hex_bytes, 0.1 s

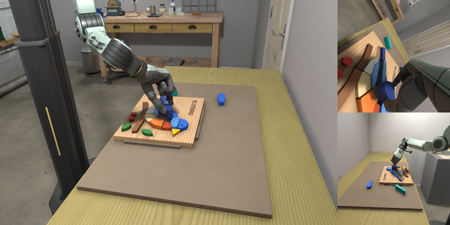R -23 409 829, 43 89 -15, 41 -4 91, 25, tips 20 25 148, 20 85 150, 8 54 76, -13 51 67. Base. Camera 509, -2 47 88, 100 4 0

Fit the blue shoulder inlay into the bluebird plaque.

8087F98037F68067F1EBB800800800800800800800800800800800800800800800
